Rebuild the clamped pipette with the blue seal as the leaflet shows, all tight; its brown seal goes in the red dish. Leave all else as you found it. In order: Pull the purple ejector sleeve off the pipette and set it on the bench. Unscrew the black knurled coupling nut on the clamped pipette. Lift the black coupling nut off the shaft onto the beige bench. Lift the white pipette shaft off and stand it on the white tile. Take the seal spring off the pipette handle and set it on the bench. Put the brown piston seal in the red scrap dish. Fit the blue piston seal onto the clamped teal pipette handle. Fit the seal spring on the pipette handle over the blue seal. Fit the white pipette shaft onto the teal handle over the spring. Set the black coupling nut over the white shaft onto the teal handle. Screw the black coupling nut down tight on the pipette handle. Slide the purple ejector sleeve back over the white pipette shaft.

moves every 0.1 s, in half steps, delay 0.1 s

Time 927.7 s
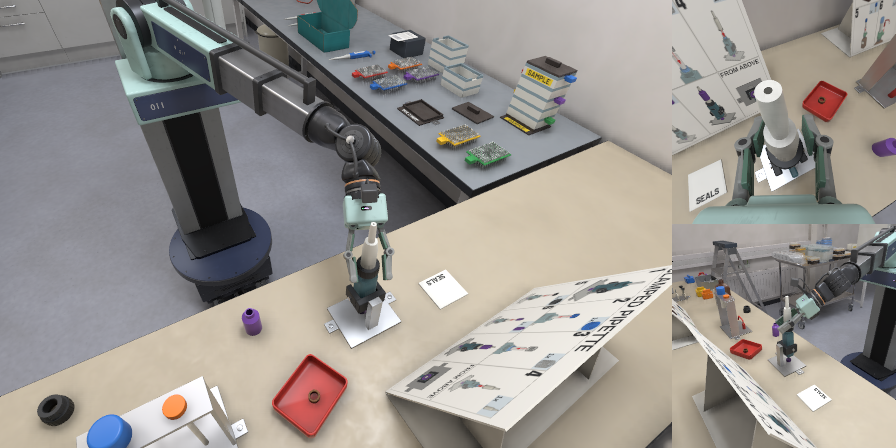C547 R519630344509556418400502491047e495596407

R508500556
R503500559
R488500542
R474500518
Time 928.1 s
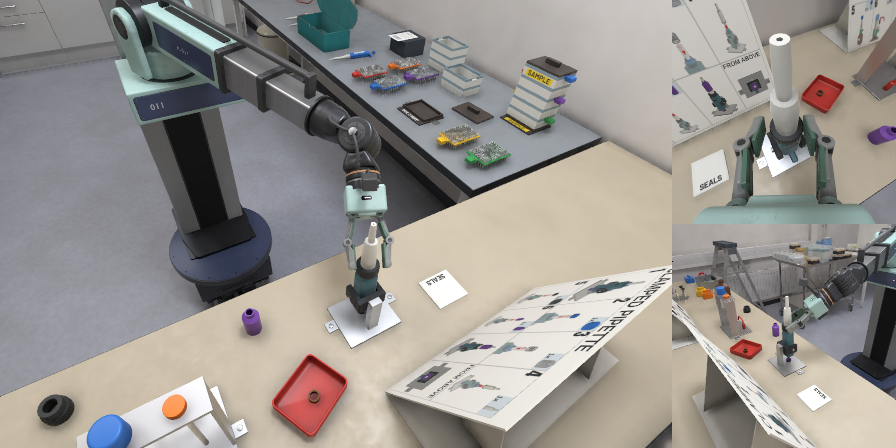C547 R518630351508556417400502492048e495596413

R475500486
R482500461
R494500446
R498500442
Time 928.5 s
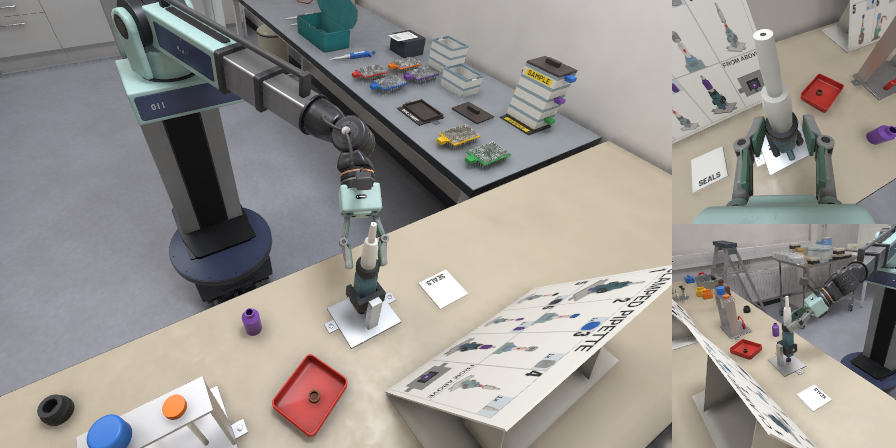C547 R517630350510556418401503490048e492596414

R516498460
R530498484
R528498515
R518500539
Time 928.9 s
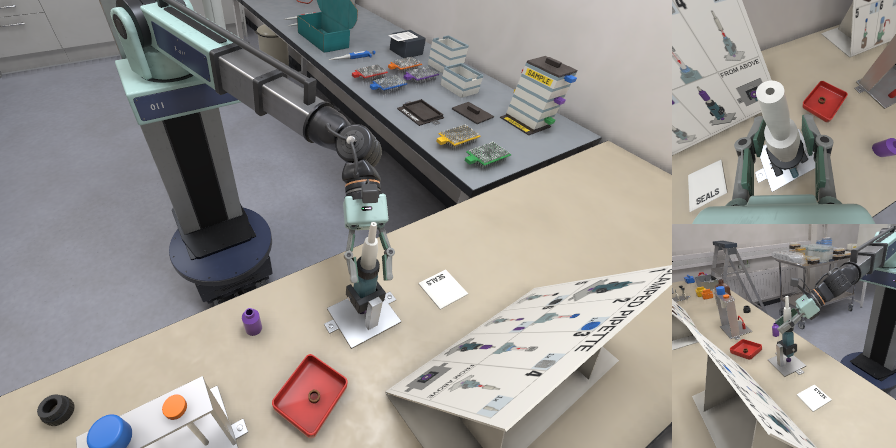C547 R519630344509556418400502491047e495596407

R506500554
R507500559
R509500545
hold
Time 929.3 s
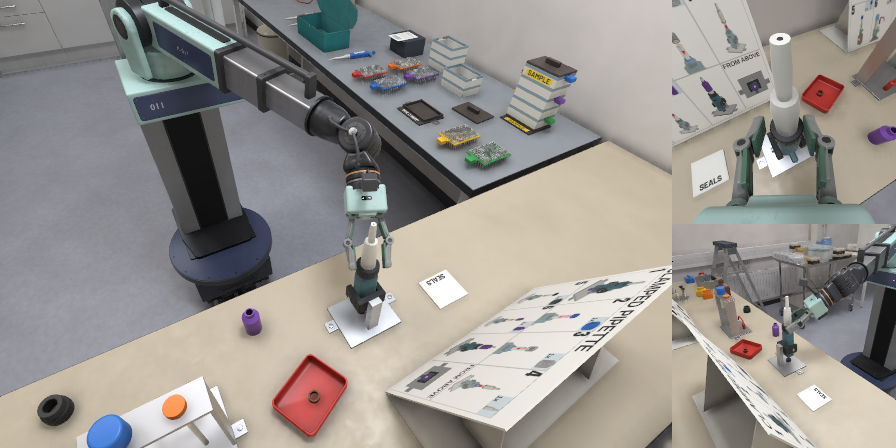C547 R518630351508556417400502492048e495596413

hold
hold
hold
R493500500
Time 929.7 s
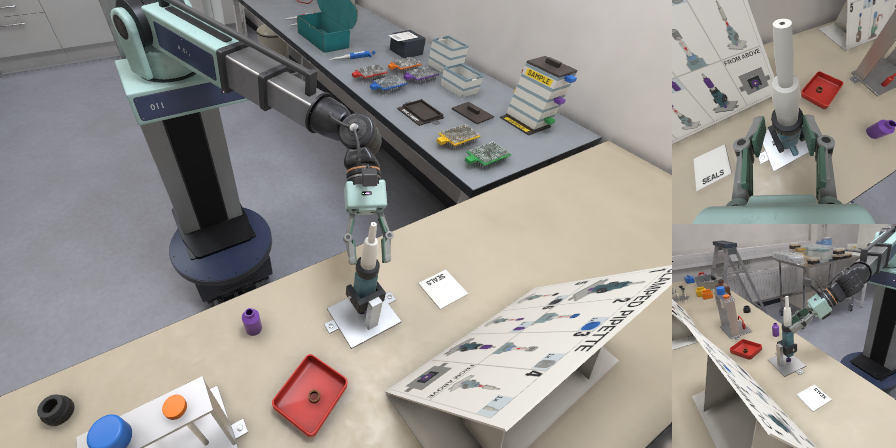C547 R519630353507556417400502493048e496596416

R474500494
R474500477
R481500459
R494500446
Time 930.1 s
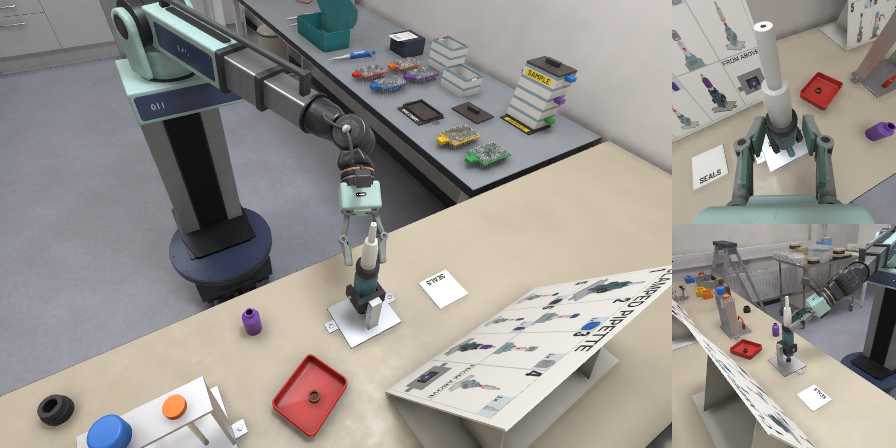C547 R517630352510556418401503490048e492596416

R500500444
R514500461
R530498484
R528498515
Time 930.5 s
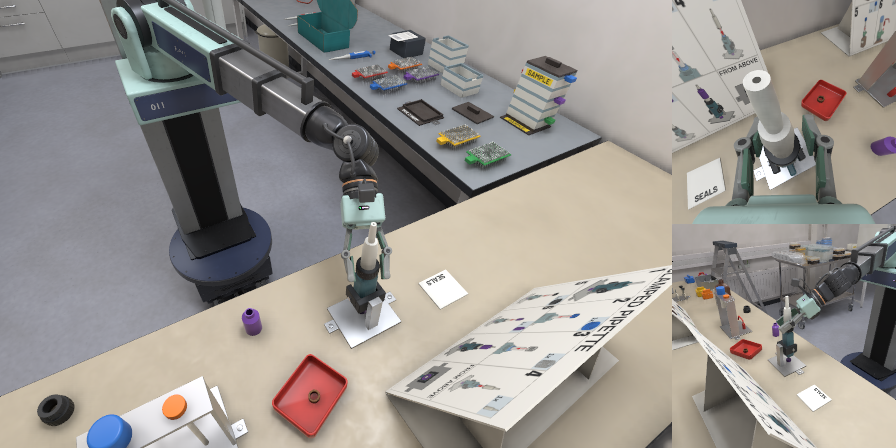C547 R518631344509556418400503491046e494596408

R518500539
R506500554
R504500561
R488500542
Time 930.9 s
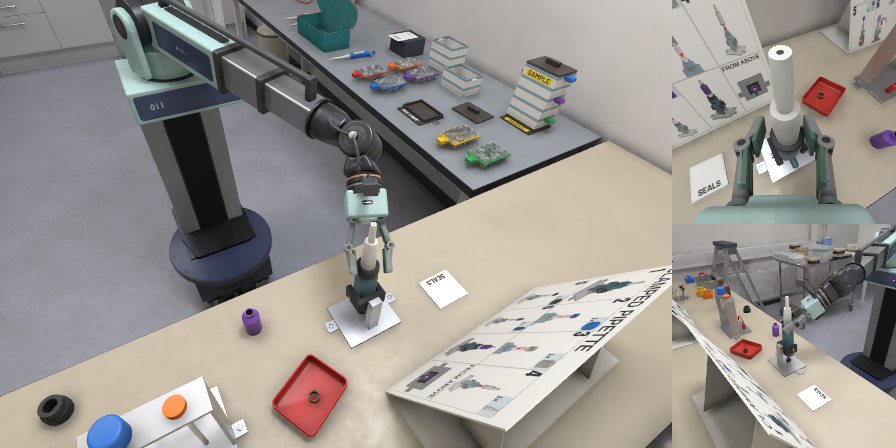C547 R519631349508556417400502492049e496596411

R474500518
R475500486
R482500461
R494500446
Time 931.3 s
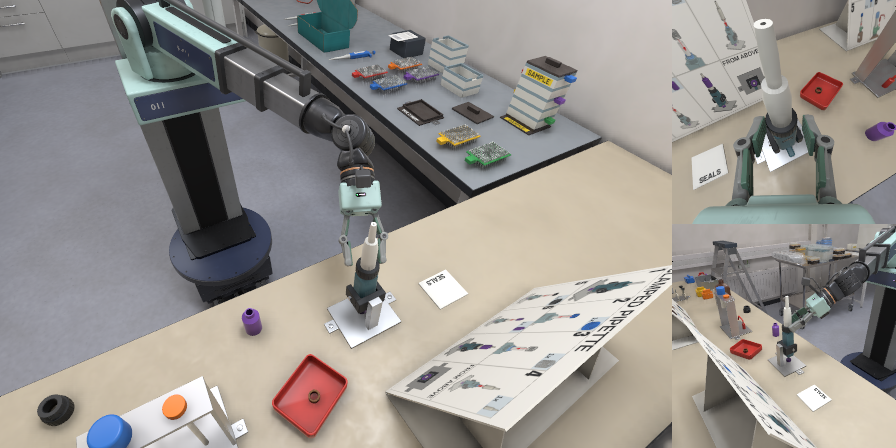C547 R517631352510556418401503490048e492596416

R498500442
R514500461
R529498482
R529498514
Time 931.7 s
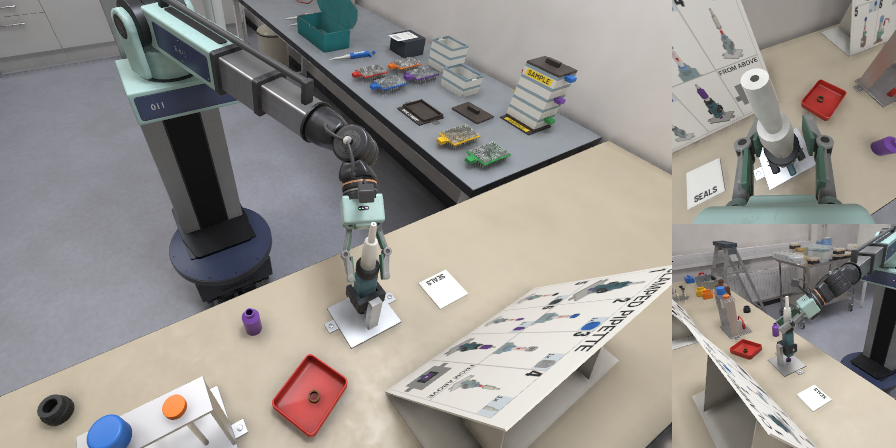C547 R518631344509556418400503491046e494596408

R518500539
R508500556
R503500559
R488500542
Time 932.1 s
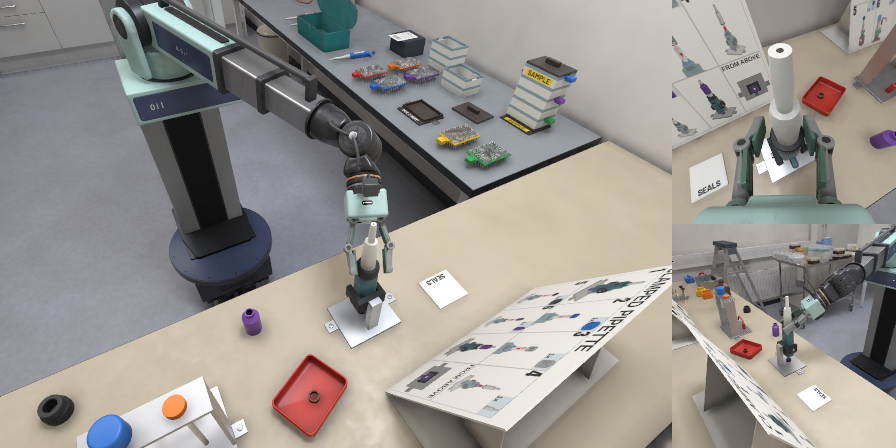C547 R519631349508556417400502492049e496596411

R474500518
R475500486
R482500461
R494500446
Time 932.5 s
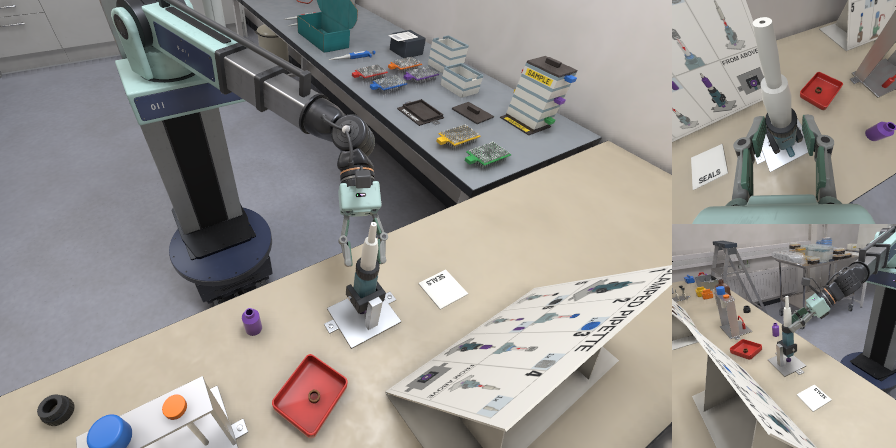C547 R517631352510556418401503490048e492596416

R498500442
R514498461
R530498484
R528498515
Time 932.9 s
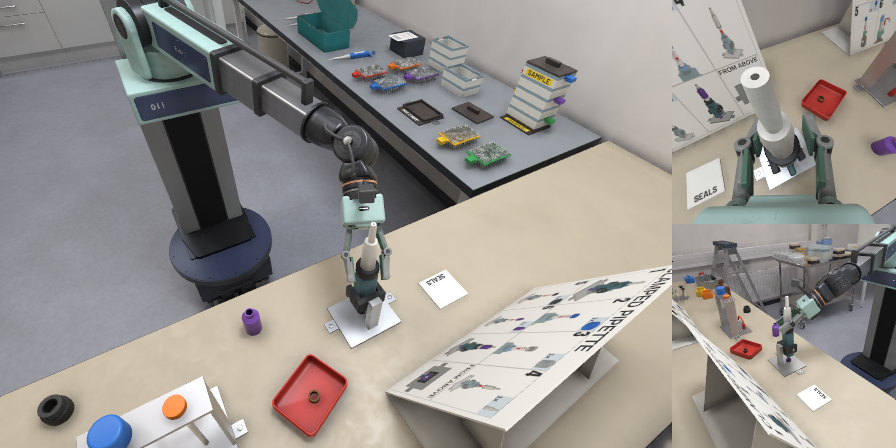C547 R518631344509556418400503491046e494596408

R518500539
R506500554
R504500561
R488500542
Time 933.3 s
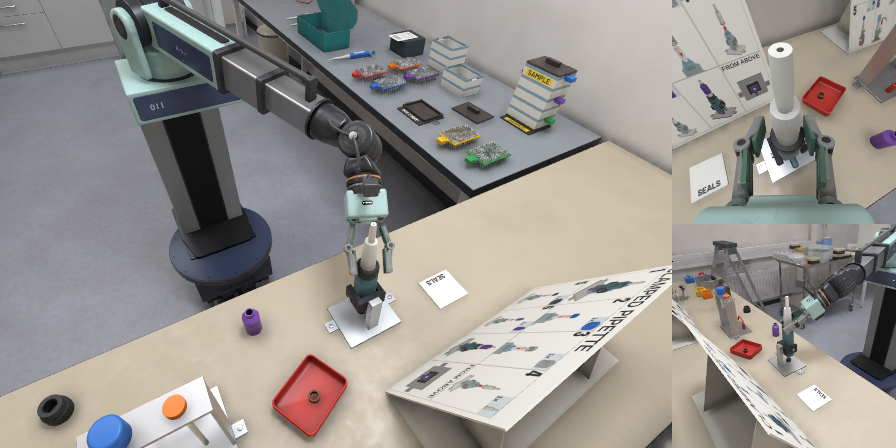C547 R519631349508556417400502492049e496597411

R474500518
R475502486
R482502461
R492500444
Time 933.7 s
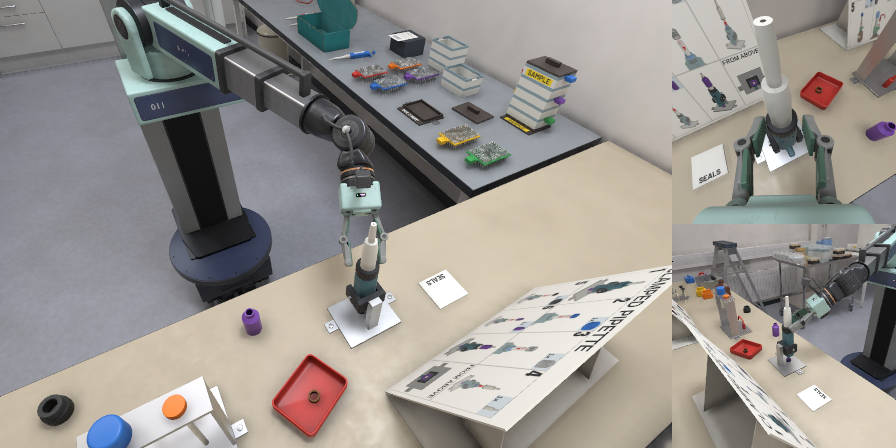C547 R517631352510556418401503490048e492597416

R498500442
R514500461
R530500484
R529500514
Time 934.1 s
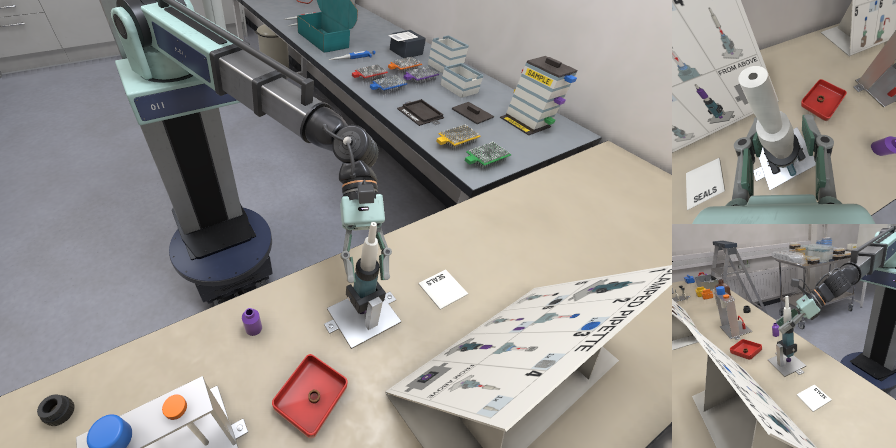C547 R518631344509556418400503491046e494597408

R518500539
R508500556
R507500559
R509498545
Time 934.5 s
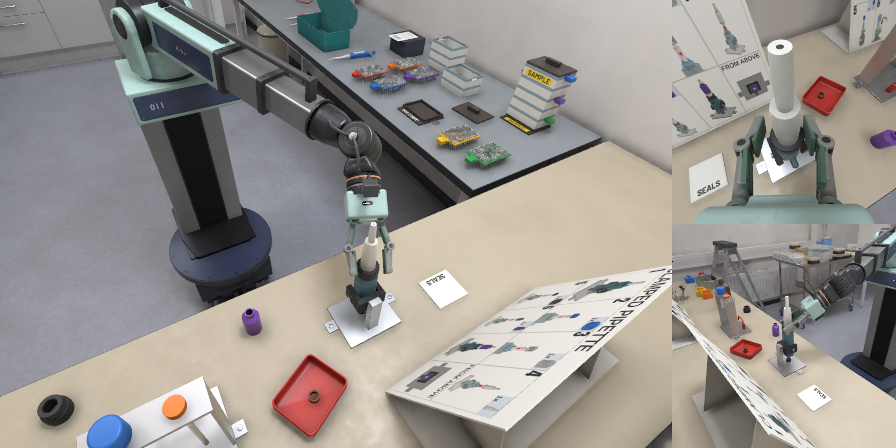C547 R519631349508556417400502492049e496597411

hold
hold
hold
hold
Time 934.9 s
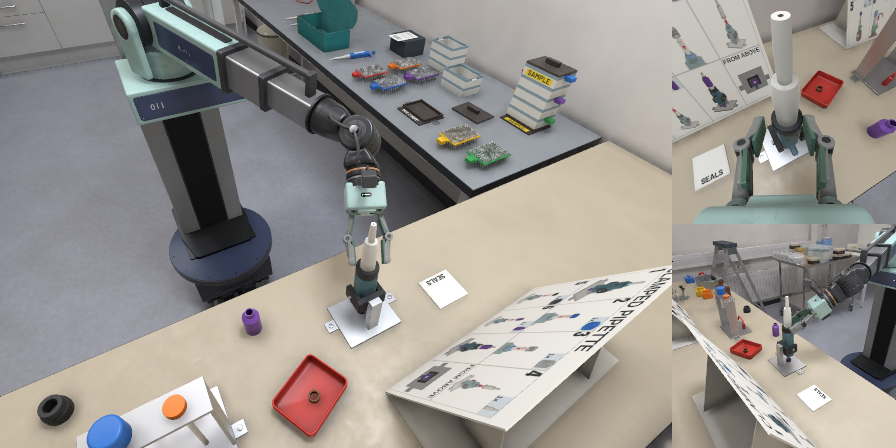C547 R518631353507556418400502493048e495597416

hold
R494500499
R475500493
R474500477
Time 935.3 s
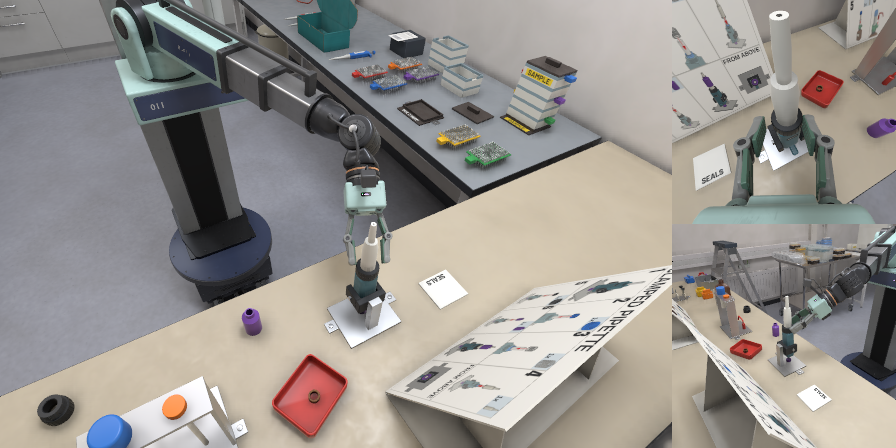C547 R518631354508556418400502492046e495597416

R483500458
R494500446
R498500442
R514500461
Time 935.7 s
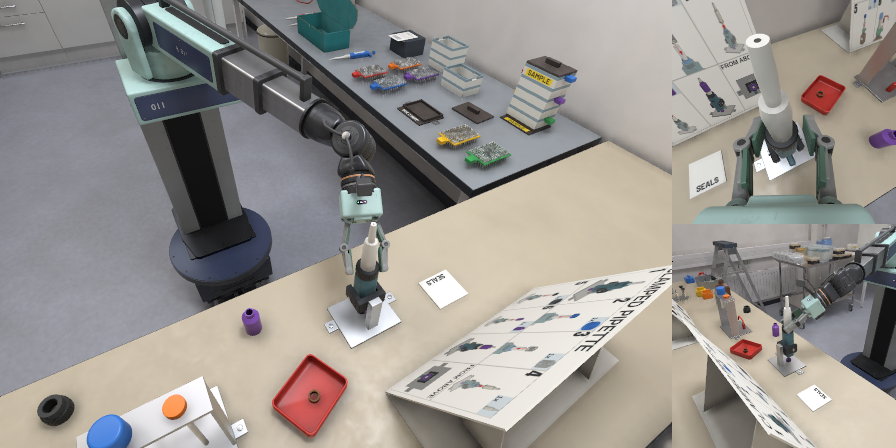C547 R517631348510556418401503490048e492597412

R531500481
R530500511
R518500539
R506498557
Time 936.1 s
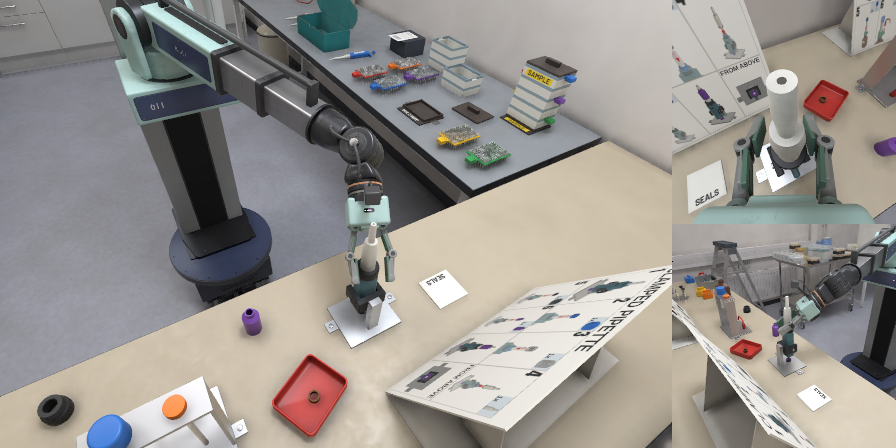C547 R519631344508556418400502491048e496597407

R503498564
R487500548
R474500528
R474500494
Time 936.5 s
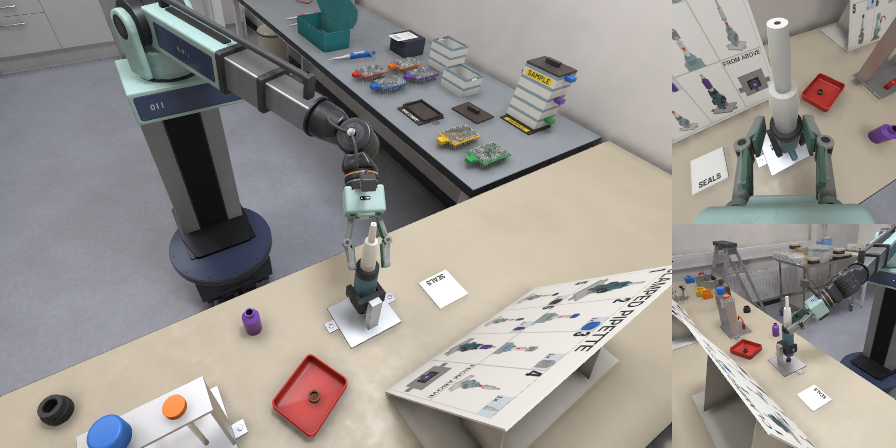C547 R518631352509556417400502491046e495597414

R483500463
R494500443
R499502440
R515502455
